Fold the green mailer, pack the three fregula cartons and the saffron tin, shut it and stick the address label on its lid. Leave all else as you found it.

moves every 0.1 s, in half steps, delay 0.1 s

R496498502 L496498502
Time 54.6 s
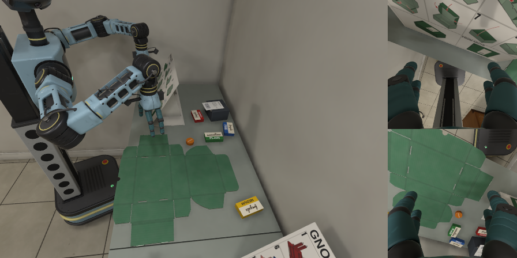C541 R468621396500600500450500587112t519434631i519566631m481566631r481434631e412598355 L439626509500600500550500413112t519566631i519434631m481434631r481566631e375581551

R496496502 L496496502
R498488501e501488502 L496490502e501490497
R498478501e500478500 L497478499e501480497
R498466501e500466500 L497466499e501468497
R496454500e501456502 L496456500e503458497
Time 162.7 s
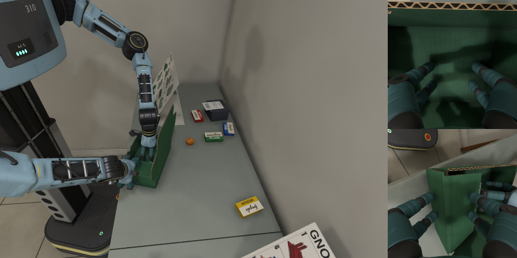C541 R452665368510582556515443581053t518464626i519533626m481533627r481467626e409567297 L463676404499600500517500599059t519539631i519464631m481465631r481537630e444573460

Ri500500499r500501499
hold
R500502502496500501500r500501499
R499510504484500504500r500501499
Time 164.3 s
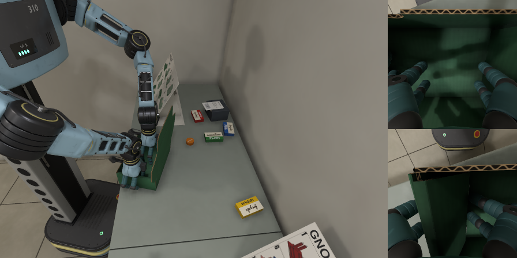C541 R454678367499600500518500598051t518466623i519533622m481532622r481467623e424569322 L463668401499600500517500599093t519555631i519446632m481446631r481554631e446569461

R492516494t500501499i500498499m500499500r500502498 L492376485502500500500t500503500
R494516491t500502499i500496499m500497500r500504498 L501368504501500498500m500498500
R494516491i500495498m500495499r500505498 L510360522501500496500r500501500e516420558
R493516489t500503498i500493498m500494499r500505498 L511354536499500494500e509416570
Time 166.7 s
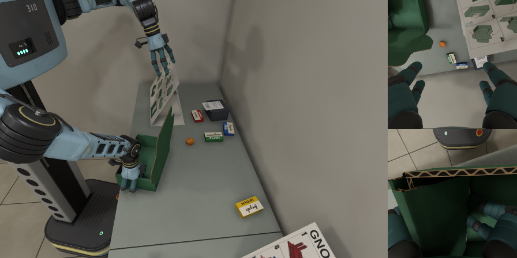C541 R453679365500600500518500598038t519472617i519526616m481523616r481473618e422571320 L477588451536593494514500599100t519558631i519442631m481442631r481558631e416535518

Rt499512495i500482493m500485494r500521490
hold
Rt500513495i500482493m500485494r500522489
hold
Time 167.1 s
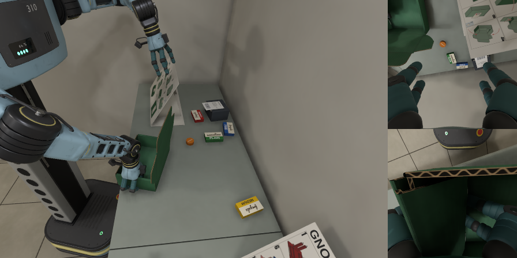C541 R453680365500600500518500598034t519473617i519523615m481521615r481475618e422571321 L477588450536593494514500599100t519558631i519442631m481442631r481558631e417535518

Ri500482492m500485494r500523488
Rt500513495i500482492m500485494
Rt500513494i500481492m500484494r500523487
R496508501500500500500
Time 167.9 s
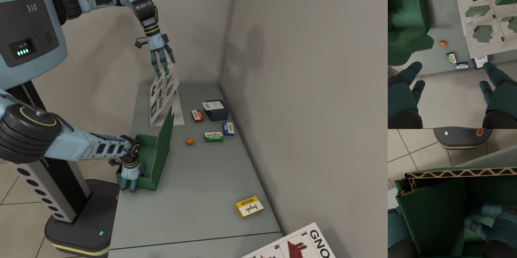C541 R453680365500600500519500598030t520475617i519521615m481518615r481476617e422571321 L477588450536593494514500599100t519558631i519442631m481442631r481558631e417535518

L471584449503500512500e550504469
L460616431506500517500
L458622428507498519500
L455626427505498519500
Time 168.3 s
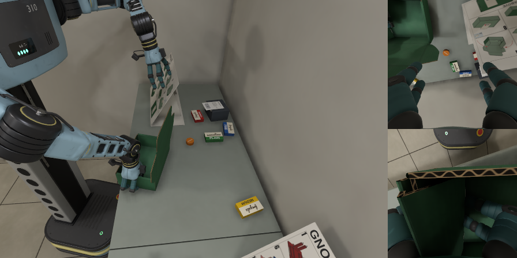C541 R453680365500600500519500598030t520475616i519521615m481518615r481477617e422571321 L472605441527596498514498599100t519558631i519442631m481442631r481558631e428537511

L455626427505498519500
L460630430505500519500
Rt499510496i500486494m500488495r500518491 L467632434505500521500
R499502502500496500500t500503499i500495499m500496499r500506498 L479636441506500523500e552562409
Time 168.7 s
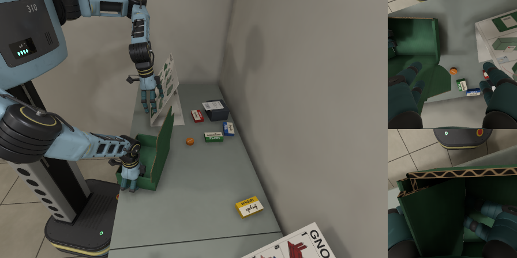C541 R453680365500600500519500598030t519475616i519521615m481518615r481477617e422571321 L465628429515599502513496599100t519558631i519442631m481442631r481558631e440546497

R500496508500492500500t501498502i500501500m500501500r500498502 L490640449506498523500e541566408
R500490510502492501500t502496505i500504500m500504500r500496505 L498644459505498521500e527574409
R499486513506496501500t503496506i500505499m500505499r500496506 L501648471504498517500e512578417
R499484511508498498500t504493511i500512499m500513497r500490514 L500648484e498580426
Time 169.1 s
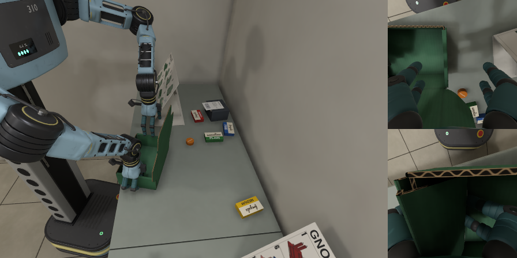C541 R453679367499600501515500599039t521471621i519526616m481523616r481472621e423570321 L464654421501600506513494599100t519558631i519442631m481442631r481558631e446558481

R498484509510500498500t501486512i500521509m500526507r500481513 L498642492e489578437
R498484507510500498500t496479510i500522511m500525510r500477510 L496608499
R497488505510500500500t494478505i500517513m500520514r500472504 L498568500
R499490504510500500500t495482501i500505509m500505510r500476500 L500540500
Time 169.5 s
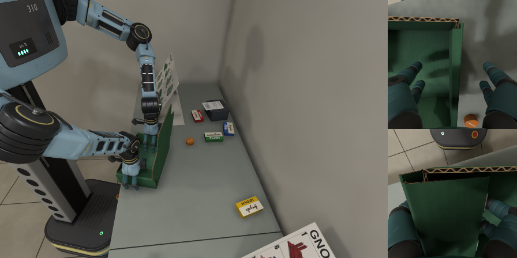C541 R453676369501600505515494599080t520451633i519547625m481547624r481453634e423568318 L463674420499600506513494599100t519558631i519442631m481442631r481558631e444570472

R499486504510500500500t496495499m500499507r500491498 L502528500
R499482504510500500500t499504498r500491497 L500516500
R497482505508500500500i500500501m500501501 L499514502
R501484506508500500500t501501500i500494501m500494501r500504501
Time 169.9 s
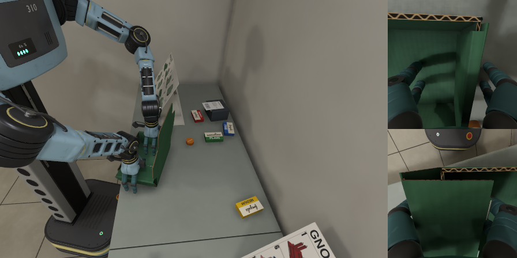C541 R453673369501599511515489598083t517449632i519547631m481547631r481439632e422567315 L464676420500600504513496599100t519558631i519442631m481442631r481558631e443571472

R501486506510500500500t501512501i500478500m500478500r500529502 L498512500504500501500
R501486504510500498500t501518501i500467496m500467496r500539501
R501488504510500498500t500515500i500471491m500471491r500529500
R501490504508500498500t500503500i500491496m500491495r500509499 L498510500
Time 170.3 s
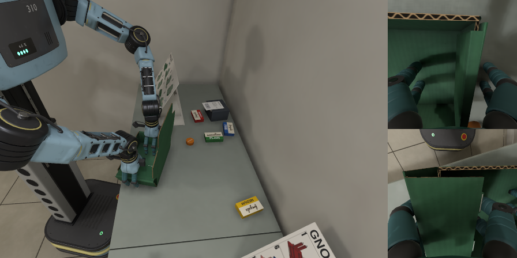C541 R453671370502599516515484598047t518462633i519525629m481522629r481462634e421567313 L464676420500600502513498599100t519558631i519442631m481442631r481558631e443571473

R499488506510500500500t500491499i500515502m500518502r500493499 Lm500500501
R499478502520500497500t500486498i500531504m500534505r500486497
R497470497530498497500t500486498i500531503m500532504r500485497
R498468490538498495500t500491499i500521500r500487497 Li500499501
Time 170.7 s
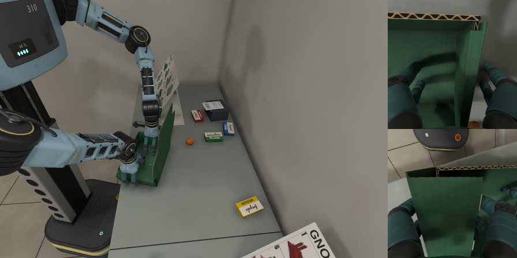C541 R453668371503596527515473595080t518449631i519545632m481544631r481451632e419566307 L464676420500600502513498599100t519558631i519442631m481442631r481558631e443571473

R497468486542500494500t500497500i500509500r500491498
R498470484542500494500r500497499
R498470484542500494500r500501500
R499472486542500494500 Li500499500
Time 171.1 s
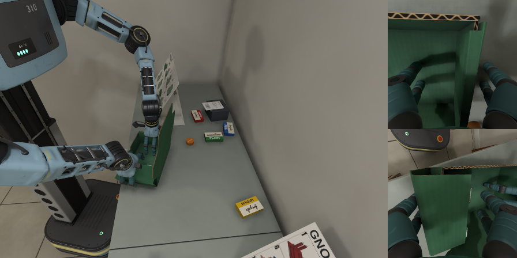C541 R453662369507587549513450586093t518445631i519555631m481554631r481444630e410567297 L464676420499600502513498599100t519558631i519442632m481442631r481558631e443571473

R499474486540500494500r500502501
R499482488528500495500
R499490494516500496500
hold
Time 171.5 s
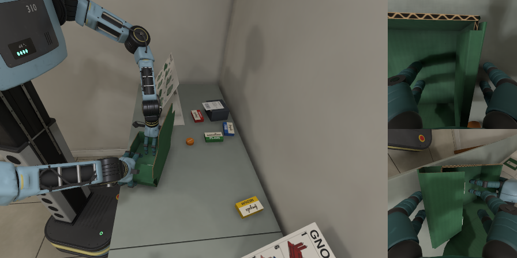C541 R453658367509576564511435575093t518445631i519554631m481554631r481445631e402570292 L464676420500600502513498599100t519558631i519442632m481442631r481558631e443571473

Rr500501500
Rt501502500 Li500499499
hold
Rr500502500
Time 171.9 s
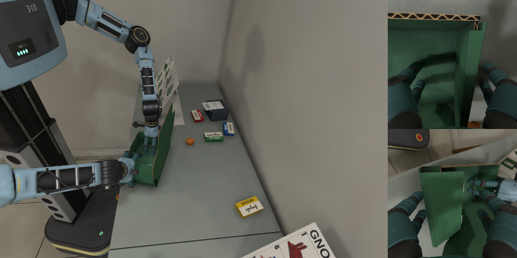C541 R453658368509576565511435575092t519446631i519554631m481554631r481445631e401571292 L464676420500600502513498599100t519558631i519442631m481442631r481558631e443571473

R498502499t500501500r500501500
hold
Li500499500
hold
hold
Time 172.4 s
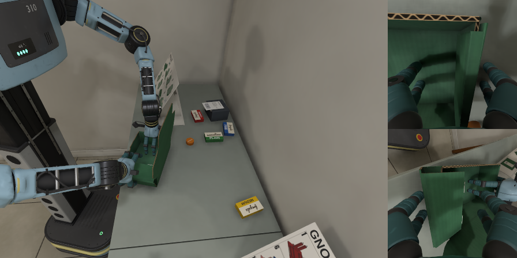C541 R453658367509576565511435575092t519446631i519554631m481554631r481446631e401571292 L464676420500600502513498599100t519558631i519442631m481442631r481558631e443571473

R498504500498500500500t500504501i500496501m500495501r500506501
R499508502494500501500t500512501i500483501m500482501r500519501e514492507
R499510504492500502500t500525500i500464499m500463498r500537498
R501510506492502502500t500535495i500448489m500448488r500552488
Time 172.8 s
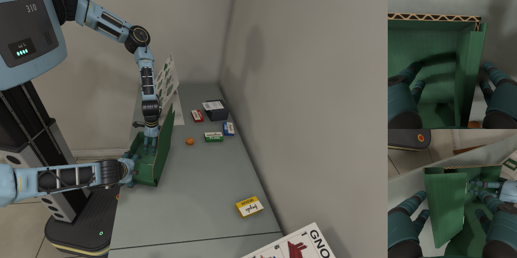C541 R453660368509577563511437577068t519457632i519541633m481540632r481459632e403570293 L464676420500600502513498599100t519558631i519442631m481442631r481558631e443571473

R501512504492502502500t500526496i500460491m500460490r500542490
R499512504492500500500t500487499i500518499m500520500r500481499
R500508510494498499500t500475501i500535503m500536504r500470500 Lm500499500
R499510513494498499500t500480500i500532503m500532503r500477500
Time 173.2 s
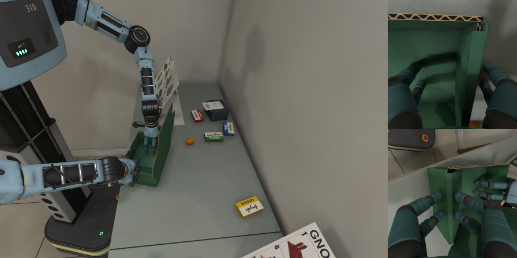C541 R452662368509580559512440579047t519464631i519527631m481527631r481467631e405569295 L464676420500600502513498599100t519558631i519442631m481443631r481558631e443571473

R500512508492500502500t500498499i500508500m500508500r500498500 Lm500498500
R499512504492500502500t500506499i500496499m500496499r500509500
R499512504492500502500t500507500i500492499m500492499r500511500
R499514504492500500500t500505499m500494499r500508499
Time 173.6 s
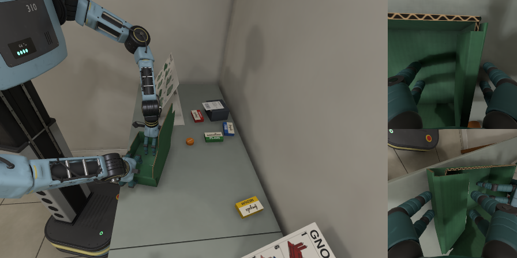C541 R453664369508583555512444582057t519462629i519535630m481535630r481462630e407569297 L464676420500600502513498599101t519558631i519441631m481442631r481558631e443571472

R498516507484500502500m500496499r500506499 Li500501501
R499518506474500504500e543480533
R499520506468500506500i500499499m500499499r500503499e552476543
R501520506466500504500
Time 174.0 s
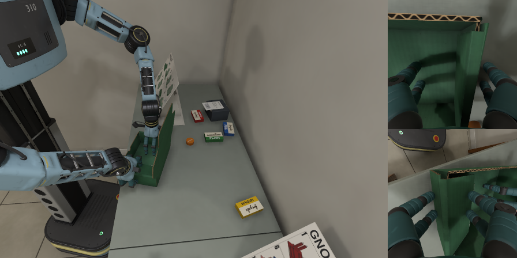C541 R452667370506589544513455588052t519465629i519532630m481532629r481466629e413567301 L464676420500600502513498599101t519558631i519441631m481442631r481558631e443571472

R503520503468500504500t500500499
R502518501472500503500i500499499m500499499r500503499 Li500502500
R502516500474500504500t500501499i500498499m500498499r500503499
R500516498476500504500t500499499i500502499m500502499r500499499
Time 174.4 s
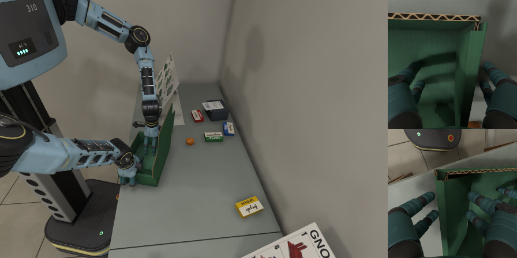C541 R453670370504596528514471595050t519465628i519531629m481531628r481468628e419565308 L464676420500600502513498599101t519558631i519441631m481442631r481558631e443571472

R500514498478500503500m500502499
R500510498482500502500 Li500502501
R499508496484500502500i500501499r500499499
R499506496484500502500m500500499r500500499
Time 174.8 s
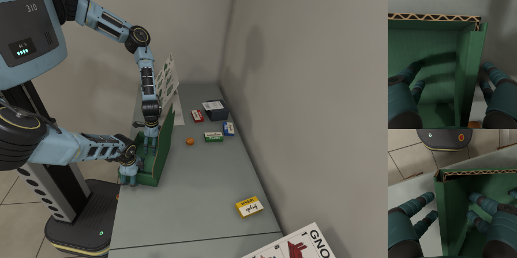C541 R452672369502599517515483597054t519464627i519534628m481533627r481467628e422566313 L464676420500600502513498599101t519558631i519441631m481442631r481558631e443571472

R499508496484500502500t500500499i500499499 Li500503501
R499508496486500501500
Lm500499501
Rr500500499
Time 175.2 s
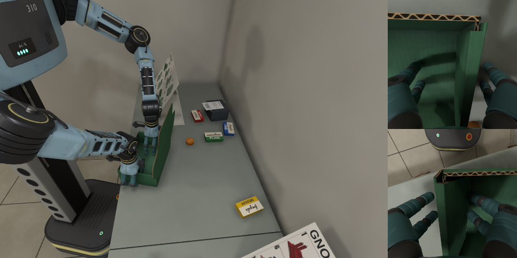C541 R452674369501600509515491598053t519464626i519533627m481533626r481467627e423566317 L464676420500600502513498599101t519558631i519441631m481442631r481558631e443571472

Ri500500499m500499499
hold
Rt500501499
Li500503500m500499500
hold
R500500498i500499499r500500499
Rm500499499
Rt500500499 Li500502501
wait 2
Rm500499499r500501499
Ri500499499 Lm500499500
hold
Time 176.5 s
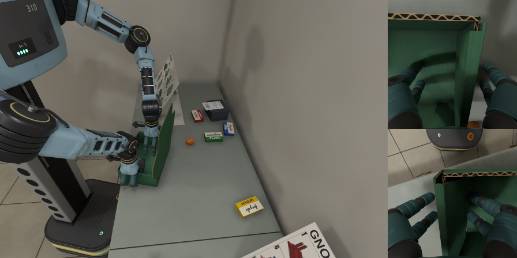C541 R452674369501600509515491599051t519465624i519533625m481532624r481468624e423566317 L464676420500600502513498599100t519558631i519442631m481442631r481558631e443571473

Rt500500499 Li500501501
hold
Rm500500499
Rr500500499
Ri500500499m500499499
R500500498 Li500501500
Rt500500499i500499499m500499499
hold
Ri500499499r500500499
Rt500501499
Rm500499499
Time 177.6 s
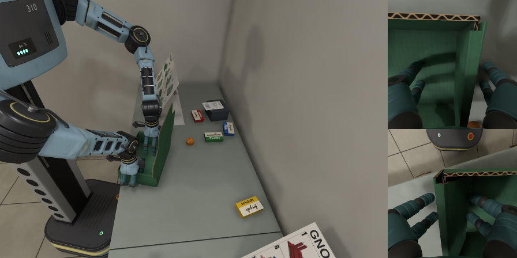C541 R452674369501600509515491599049t519466622i519532623m481532622r481469622e423566317 L464676420500600502513498599100t519558631i519442631m481442631r481558631e443571472

Ri500499499r500500499
Li500500501m500499500
Rm500499499r500500499 Lm500500501
Rt500500499 Lm500500501
Ri500500499 Lm500501500
Rm500500499
Ri500499499r500500499
Ri500499499
Rt500500499m500499499
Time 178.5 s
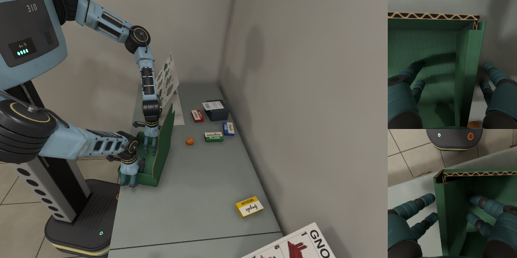C541 R452674369501600509515491599049t519466621i519532622m481532621r481469621e423566317 L464676420499600502513498599100t519558631i519442631m481442631r481558631e443571472

hold
Rm500499499 Li500499500
Ri500499499m500499499r500500499
Rt500501499i500499498
hold
Rm500499499r500501499
Rt500501499i500499498m500499498r500501498 Li500499500
Lm500501501
Rt500501499
Rt500501499i500499499m500498499r500501499
Rt500501499m500498499r500501499
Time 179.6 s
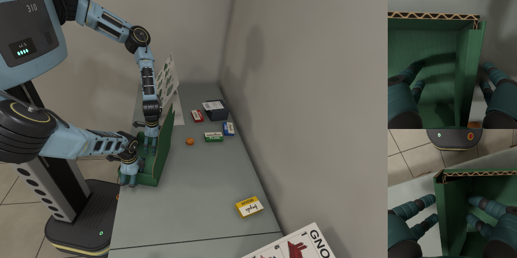C541 R452674369501600509515491599045t519469618i519530618m481530618r481470618e423566317 L464676420499600502513498599100t519558631i519442631m481442631r481558631e443571472

Rt500501499i500498499m500498499r500501499
Rt500501498i500498498m500498498r500501498
Rm500498498r500501498
Rt500501499i500498498m500498498r500502498
Rt500502499i500498498m500497498
Rt500502499i500498498m500497498r500502499
Rt500502498i500498498 Li500499499
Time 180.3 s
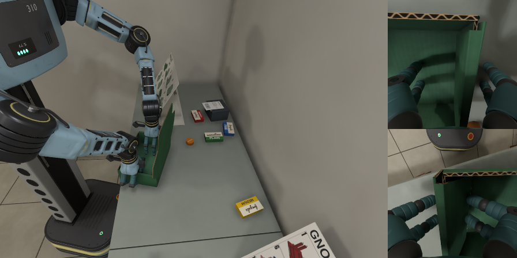C541 R452674369501600509515491599040t519471615i519528615m481528615r481473615e423566317 L464676420500600502513498599100t519558631i519442631m481442631r481558631e443571472

Rm500498498r500502498 Lm500502501
Rt500501498i500498498m500498498
Rt500501499m500497498r500502498 Li500499500
Rt500502498i500498498m500497497
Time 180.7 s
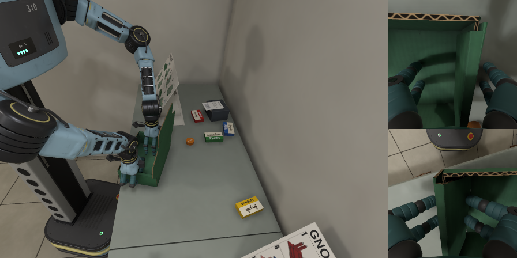C541 R452674369501600509515491599037t519473613i519526614m481526614r481475614e423566317 L464676420500600502513498599100t519558631i519442630m481442631r481558631e443571472

Ri500497498r500502498
hold
Rt500501499i500497498m500497498r500502498
Rt500502499i500497498r500502498
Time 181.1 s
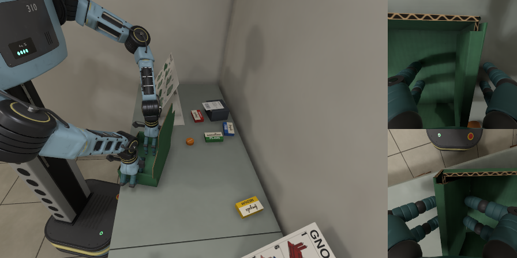C541 R452674369501600509515491599034t519475612i519525612m481524612r481477612e423566317 L464676420500600502513498599101t519558631i519441631m481442631r481558631e443571473

Rt500502499
Rt500502497i500497497m500497497r500502497
Li500500501
Rt500506497i500494496m500493496r500506496
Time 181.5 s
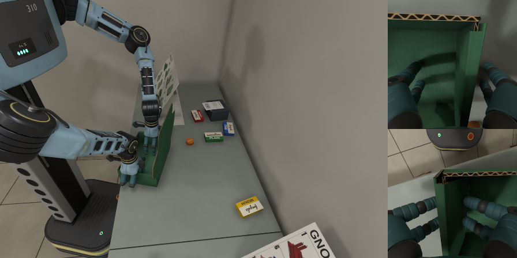C541 R452674369501600509515491599029t519477609i519522610m481522610r481478610e423566317 L464676420500600502513498599101t519558631i519441631m481442631r481558631e443571473

R500502498496500501500i500494497
R501502496494500501500i500494497m500494497r500506497
R503502497492500500500t500504498i500495497m500494497r500506497 Lm500502501
R503502497490500500500t500504498i500495498m500495498r500506497
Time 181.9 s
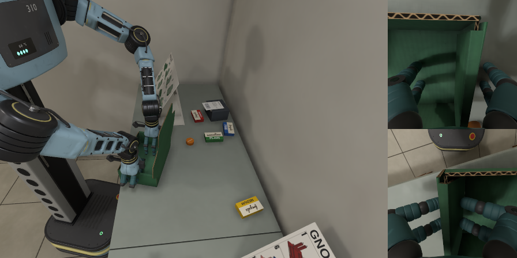C541 R453674368500600506515494599019t519482608i519517607m481517607r481482608e424566318 L464676420500600502513498599100t519558631i519442631m481442631r481558631e443571472

R504502499490500500500t500504498i500495498m500495498r500507497e499512513
R504502499490500502500t500504499m500495499r500507497
R504502499t500505498i500496499m500495498r500507497
Ri500496499m500495498r500507497
